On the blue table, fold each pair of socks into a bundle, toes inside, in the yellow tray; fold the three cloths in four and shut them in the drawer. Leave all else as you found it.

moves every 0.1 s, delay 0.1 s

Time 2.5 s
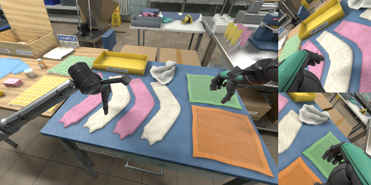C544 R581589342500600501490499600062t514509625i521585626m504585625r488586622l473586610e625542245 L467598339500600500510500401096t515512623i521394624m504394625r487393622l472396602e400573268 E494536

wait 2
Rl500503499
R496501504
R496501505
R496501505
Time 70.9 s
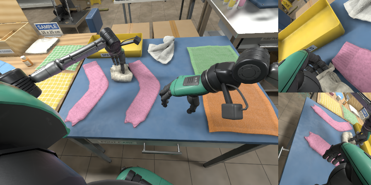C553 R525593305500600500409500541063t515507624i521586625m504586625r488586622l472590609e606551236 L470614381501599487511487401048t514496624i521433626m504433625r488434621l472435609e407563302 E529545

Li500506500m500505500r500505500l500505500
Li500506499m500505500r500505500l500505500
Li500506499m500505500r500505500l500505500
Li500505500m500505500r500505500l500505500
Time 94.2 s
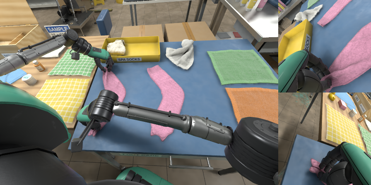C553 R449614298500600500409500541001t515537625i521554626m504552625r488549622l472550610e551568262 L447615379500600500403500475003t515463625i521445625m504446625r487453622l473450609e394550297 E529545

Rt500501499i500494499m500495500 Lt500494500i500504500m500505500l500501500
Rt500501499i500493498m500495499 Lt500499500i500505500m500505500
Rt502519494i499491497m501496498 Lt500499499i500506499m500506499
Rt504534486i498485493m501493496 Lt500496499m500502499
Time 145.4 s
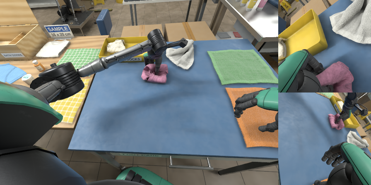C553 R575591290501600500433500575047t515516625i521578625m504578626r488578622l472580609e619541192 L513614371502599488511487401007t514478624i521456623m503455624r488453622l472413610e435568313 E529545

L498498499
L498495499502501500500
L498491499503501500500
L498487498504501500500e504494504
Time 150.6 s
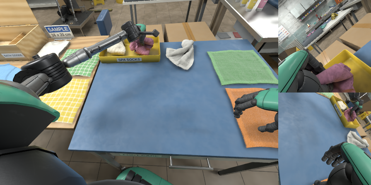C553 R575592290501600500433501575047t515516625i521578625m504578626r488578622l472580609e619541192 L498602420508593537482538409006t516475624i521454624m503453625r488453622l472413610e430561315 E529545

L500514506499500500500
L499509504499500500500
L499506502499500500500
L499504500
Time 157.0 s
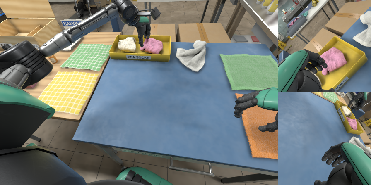C553 R575591290501600500433501575047t515516625i521578625m504578626r488578622l472580609e621541194 L500584392503600508461508408052t515486624i521420625m504419625r488419621l472417609e417551312 E529545

B506472570
L499501499 B506474565
B505477556
B503482543
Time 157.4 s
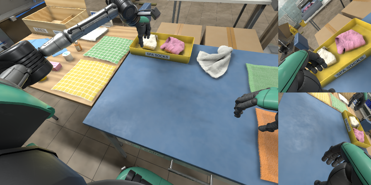C552 R576591292501600500434500575047t515516625i521578625m504578626r488578622l472580609e621541197 L501583394504600508461509409052t515486624i521420625m504419625r488419621l472417609e421551319 E529545

B502489529
B502495514
hold
hold
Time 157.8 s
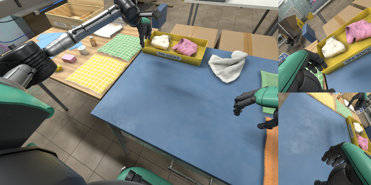C552 R577592293500600499434501575047t515516625i521578625m504578626r488578622l472580609e620542197 L501585395503600507461508408052t515486624i521420625m504419625r488419621l472417609e422551318 E529545

hold
hold
hold
hold
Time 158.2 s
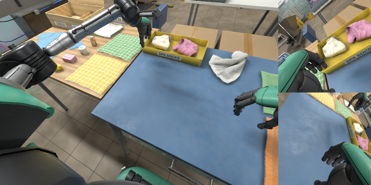C552 R577591293501600500434500575047t515516625i521578625m504578626r488578622l472580609e621542197 L501584395503600508461508408052t515486624i521420625m504419625r488419621l472417609e422552319 E529545

hold
hold
hold
E499500
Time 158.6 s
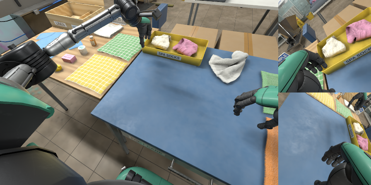C552 R577591293501600500434501575047t515516625i521578625m504578626r488578622l472580609e621542197 L501584395503600508461508408052t515486624i521420625m504419625r488419621l472417609e423552319 E529545

E484501
E456503
E423505
E400507
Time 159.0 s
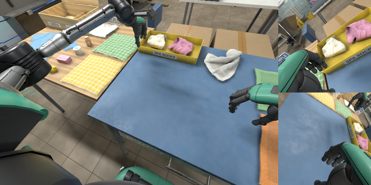C553 R570591300501600500427501568047t515516625i521578625m504578626r488578622l472580609e623542209 L485584394503600508470508405052t515486624i521420625m504419625r488419621l472417609e414551311 E523545

E395507
E410506
E442504
hold
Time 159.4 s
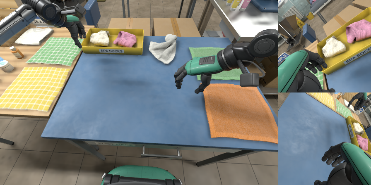C555 R534590324501600500405501530047t515516625i521578625m504578626r488578622l472580609e620541264 L417583373499600508513508401052t515486624i521420625m504419625r488419621l472417609e388550267 E498547

hold
hold
hold
hold
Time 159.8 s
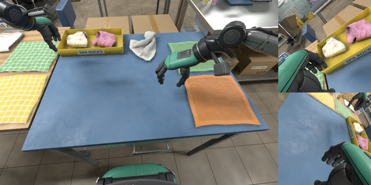C555 R530590325501600500404501527047t515516625i521578625m504578626r488578622l472580609e619541268 L412583369499600508517508402052t515486624i521420625m504419625r488419621l472417609e387550262 E495547

hold
R499500505500502500500 L502500498500502500500t500498500i500502500m500503500r500503500l500502500
R498500512500505500500 L505499497499504500500t500494500i500503500m500502500
R496500519500509500500 L508499495498507500500t500498500i500502500m500502500r500502500
R495500524500511500500 L511499493498509500500t500493499i500504500m500502500
R494501527500513500500 L513500491497510500500t500501500i500500501m500501500
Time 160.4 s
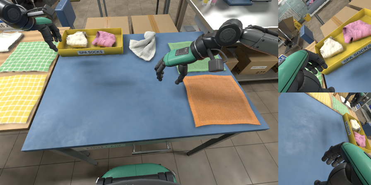C555 R529590331501600500407501536047t515516625i521578625m504578626r488578622l472580609e616542272 L414583368499600507509507401046t515483624i521422625m504422625r488422621l472419609e386550262 E495547

R493501530500514500500 L514500490497512500500i500499500
R493501531501515500500 L515499490497513500500
R493502530501515500500 L516499490498513500500
R493503530501515500500 L517499490498513500500
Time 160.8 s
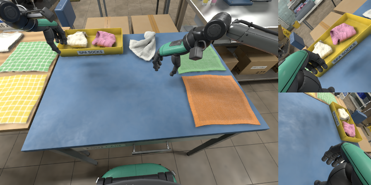C555 R526591344500600500416500554047t515516625i521578625m504578626r488578622l472580609e611544279 L421583364500600503491503400046t515483624i521422625m504423625r488422621l472419609e386550261 E495547

R493503530500515500500e485500516 L517500489498513500500
R493503529500515500500 L518500488498513500500
R492502529501515500500 L518500488499513500500
R492504528501515500500 L518500488499513500500
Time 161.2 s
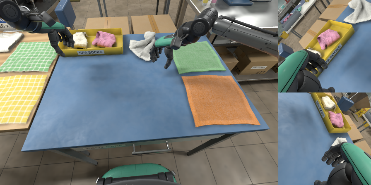C555 R522593358500600499432500574047t515516625i521578625m504578626r488578622l472580609e604545286 L429583358500600500470500405046t515483624i521422625m504423625r488422621l472419609e385550261 E495547

R493504528501515500500 L518500488500514499500
R493506527501515500500 L519501488500514499500
R492507527501515499500 L520502488500514500500
R492509527501514499500 L521503487500515500500
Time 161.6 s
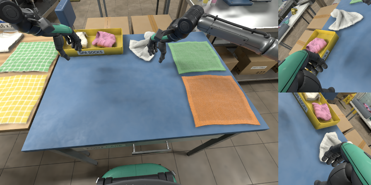C555 R520595369500600500448500585047t515516625i521578625m504578626r488578622l472580609e595546293 L436583354500600500453500412046t515483624i521422625m504423625r488422621l472419609e385551260 E495547

R492509527501514500500 L521504487499515500500
R492510525500515500500e476502513 L521504487499515500500
R492511524500515500500e475501512 L521504487500514500500
R493510521501513500500 L518504488500513500500
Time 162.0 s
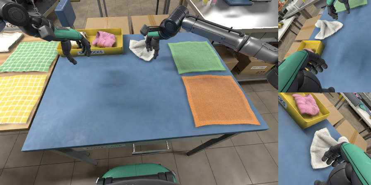C555 R516599380500600499468501595047t515516625i521578625m504578626r488578622l472580609e584547298 L445585348500600500435500424046t515483624i521422625m504423625r488422621l472419609e386553261 E495547

R494508517501510500500 L515503490500511500500
R496507512501507499500 L512503492500508499500
R497505508501505499500 L508501495500505499500
R499502504 L504500497
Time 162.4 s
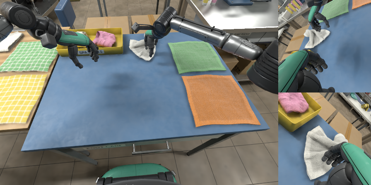C555 R514603387500600500482500598047t515516625i521578625m504578626r488578622l472580609e577548300 L451586344500600500424500435046t515483624i521422625m504423625r488422621l472419609e387554261 E495547

R500500501500501500500
hold
hold
hold
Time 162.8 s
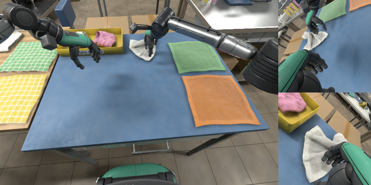C555 R514603387500600500483500598047t515516625i521578625m504578626r488578622l472580609e576548301 L452586344500600500424500435046t515483624i521422625m504423625r488422621l472419609e387554261 E495547

hold
R499500500 L499500501
R499499501 L499499502
hold
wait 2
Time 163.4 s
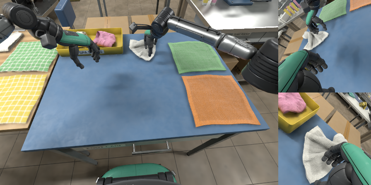C555 R514603388500600500483500598047t515516625i521578625m504578626r488578622l472580609e576548301 L452586345500600500424500435046t515483624i521422625m504423625r488422621l472419609e387554262 E495547

R500502501t500503500i500499500m500499500r500499500l500498500
R500505501t500508499i500497500m500498499
R500509502t500503500i500499500m500499500
R500511503t500499500r500499500
R499513503
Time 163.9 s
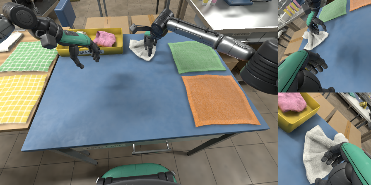C555 R514605388500600500483500598041t515520624i521576625m504576625r488577622l472579609e574550301 L452586345500600500424500435046t515483624i521422625m504423625r488422621l472419609e387554262 E495547

R499514503
R499514503
R500512502
R500508501
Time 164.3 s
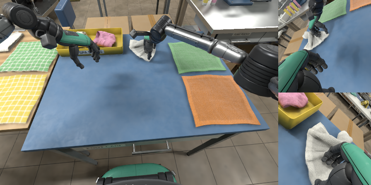C555 R513612390500600500483500598044t515518624i521576625m504577625r488577622l472579609e572552301 L452586345500600500424500435046t515483624i521422625m504423625r488422621l472419609e387554262 E495547

R500504501
R500503500
hold
hold
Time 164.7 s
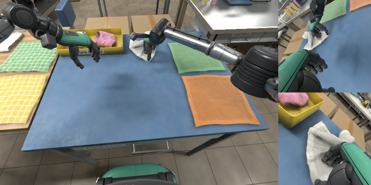C555 R513613390500600500483500598043t515518624i521576625m504575625r488577622l472579609e571553301 L451586345500600500424501435046t515483624i521422625m504423625r488422621l472419609e387554262 E495547

Rt500505500i500495500m500495500r500495500l500495500
hold
Rt500505500r500495500l500495500
Rt500505500i500495500m500496500r500495500l500495500 L500500500
Rm500496500r500495500l500495500
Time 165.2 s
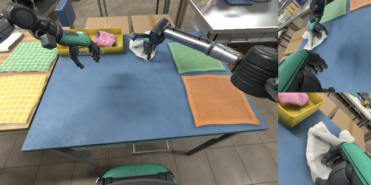C555 R513613390500600500483500598031t515523625i521570625m504570625r488569622l472571609e571553301 L451586345500600500424501435046t515483624i521422625m504423625r488422621l472419609e387554262 E495547

Rt500505500i500495500m500496500r500495500l500495500
Rt500505500i500495500m500496500r500495500l500495500
Rt500505500i500495500m500496501r500495500l500495500
Rt500505500i500495500m500496501r500495500l500495500
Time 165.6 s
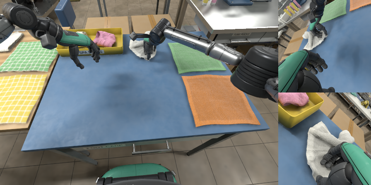C555 R513612390500600500483500598021t515528625i521564625m504565625r488563622l472565609e571553301 L451586345500600500424501435046t515483624i521422625m504423625r488422621l472419609e387554262 E495547

Rt500505500i500495500m500495500r500495500l500495500
Rt500506500i500495500m500495500r500495500l500495500
Rt500506500i500494500m500495500r500495500l501495500
Rt500506500i500494500m500495500r500495500l501495500
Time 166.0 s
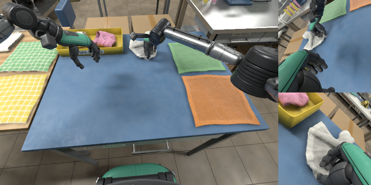C555 R513612390500600500483500598011t515533625i521559626m504560626r488556622l472558609e571552301 L451586345500600500424501435046t515483624i521422625m504423625r488422621l472419609e387554262 E495547

Rt500507500i500494500m500494500r500495500l500495500
Rt500508499i500493499m500494499r500495500l500495500
Rt500504499i500492499m500493499r500495500l500495500
Ri500492498m501498499r500495500l500495500
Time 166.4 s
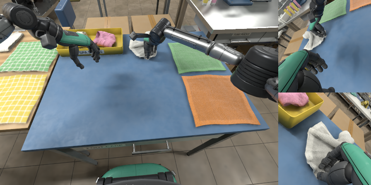C555 R513612390500600500483500598006t516534626i521554626m503556626r488551622l472553609e571552301 L451586345500600500424501435046t515483624i521422625m504423625r488422621l472419609e387554262 E495547

Rt500506498m501498499
R501504499t500516496i499494498m501496498
Rt501524492i499491496m500494497
Rt502529489i498487495m500492497
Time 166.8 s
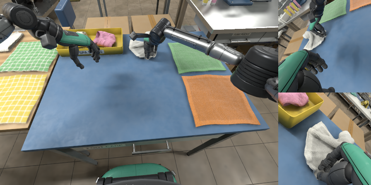C555 R513612390500600500483500598001t516537625i521552626m504555625r488548622l472549609e571552301 L451586345500600500424501435046t515483624i521422625m504423625r488422621l472419609e387554262 E495547

hold
Ri499487494
Ri500486494
hold
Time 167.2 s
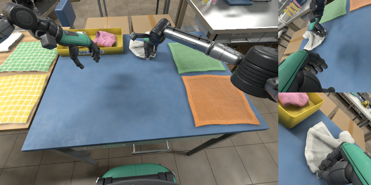C555 R513612390500600500483500598000t516539625i522552626m504554626r488548622l472549609e571553301 L451586345500600500424501435046t515483624i521422625m504423625r488422621l472419609e387554262 E495547

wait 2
R501500498
R501495495
R502489492
R503484490r500499500
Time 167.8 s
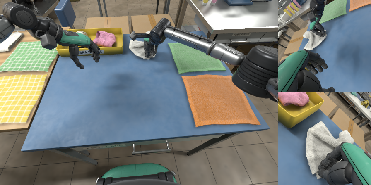C555 R513610388500600500483500598000t514547622i522551625m504551624r488548622l472549609e574552300 L452586345501600500424500435046t515483624i521422625m504423625r488422621l472419609e387554261 E495547

R504485484t503516493e519492496
R504489478500499500500e522493494
R505494475499498500500
R506495475499497500500r500504500l500503500
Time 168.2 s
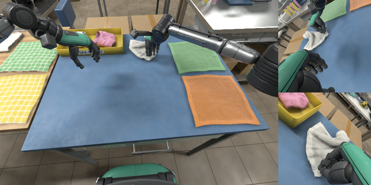C555 R515606382500600501482499598000t514547622i522551626m504551624r488547622l472549609e583550298 L451586345501600500424501435046t515483624i521422625m504423625r488422621l472419609e387554261 E495547

R507497475499496500500l500504500
R507497475500496501500
R507498475500495501500t503513495i498489496m501498499
R507498475499495500500t502504498i499495498m500501500
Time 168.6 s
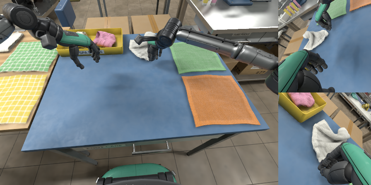C555 R518604371500600501477499597000t514547622i522551626m504551624r488551622l472553609e592550293 L451587345501600500424501435046t515483624i521422625m504423625r488422621l472419609e387554261 E495547

R507499475499495500500t501498500i500497499m500501501
R507500474499495500500i500497499
R507500475499494500500e518495488
R508499475500494500500e517494488
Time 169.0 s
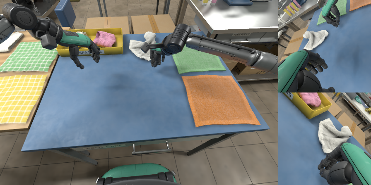C555 R521604360500600500469500595000t514544623i522552626m504552625r488551622l472553609e600549288 L451587345501600500424501435046t515483624i521422625m504423625r488422621l472419609e387554261 E495547

R508499475500494500500
R509500475499494500500m500500499
R509500476499494500500
R510500476500493500500
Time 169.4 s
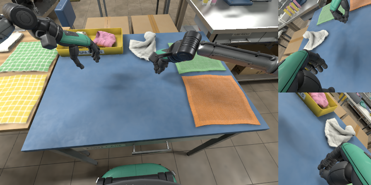C555 R525604350500600500461500592000t514543623i522551626m504552625r488551622l472553609e608547281 L451586345501600500424501435046t515483624i521422625m504423625r488422621l472419609e387554262 E495547

R510500476500493500500
R510500476499493500500
R510499476499492500500
R511499476499492500500
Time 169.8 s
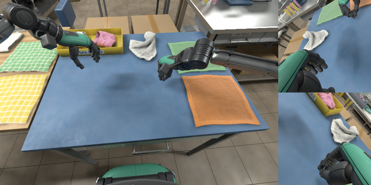C555 R529604338500600500450500586000t514543623i522551626m504552625r488551622l472553609e615545274 L451587345501600500424501435046t515483624i521422625m504423625r488422621l472419609e387554261 E495547

R512500476500492500500
R512500477500492500500
R510500480500492500500
R508500483499493500500
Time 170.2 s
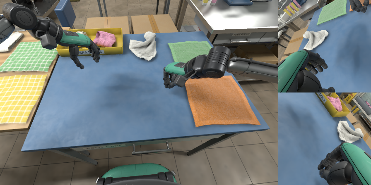C555 R534604328500600501440500580000t514543623i522551626m504552625r488551622l472553609e621542265 L451586345501600500424501435046t515483624i521422625m504423625r488422621l472419609e387554262 E495547

R507500488499495500500
R505500492500497501500
hold
R500500498
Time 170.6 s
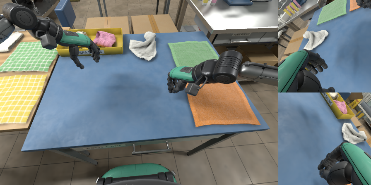C555 R536604325500600501436499577000t514543623i522551626m504552625r488551622l472553609e623541261 L451587345500600500424500435046t515483624i521422625m504423625r488422621l472419609e387554262 E495547

hold
hold
R498498506499502499500i500498499
R495496513499504499500t500491502i500508502m500509502r499510501l498509502
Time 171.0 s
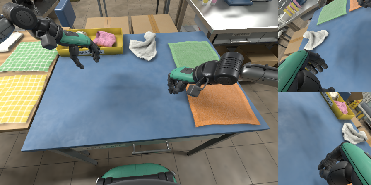C555 R536603326500600500437500578000t514543623i522552626m504553625r488551622l472554609e622541262 L451586345500600500424500435046t515483624i521422625m504423625r488422621l472419609e387554262 E495547

R491494521500506500500t500472502i502526503m500523502r499526502l497523503
R488493527501508500500t501461501i500539501m500533501r500535500l499531500e487503524
R486493532501510500500t501469499i499528498m500524499r501525499l502522498
R485493535500510500500i498515497m500516499l501515497
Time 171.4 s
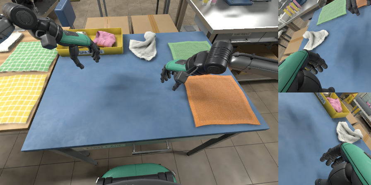C555 R531601336500600500446500584062t515508625i523587628m504584626r487585623l470583611e617543271 L452586345500600500424500435046t515483624i521422625m504423625r488422621l472419609e387554261 E495547

R485494536500510500500m500507499r500507499l502509497
R485495537501510500500t500499500
R486497537501510500500i499500499r500503499
R486498537501509500500
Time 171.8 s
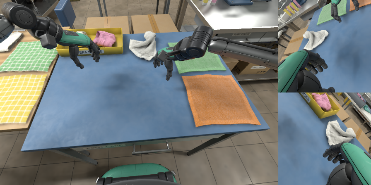C555 R524599354500600499461500592073t515503624i521591625m504591625r487591622l472592608e607546283 L451586345500600500424500435046t515483624i521422625m504423625r488422621l472419609e387554261 E495547

R487499537501509499500e473501524
R488499538501508500500e472499522 Le499496500
R488501539501508500500
R488502538501508500500
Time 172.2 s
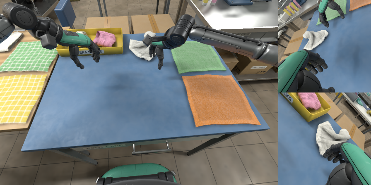C555 R519599368500600499471500596073t515503624i521591625m504591625r487591621l472592608e594547293 L451586345500600500424501435046t515483624i521422625m504423625r488422621l472419609e387553261 E495547

R489504538501507500500
R490506538501506500500
R491510536501506500500
R491515533501505500500
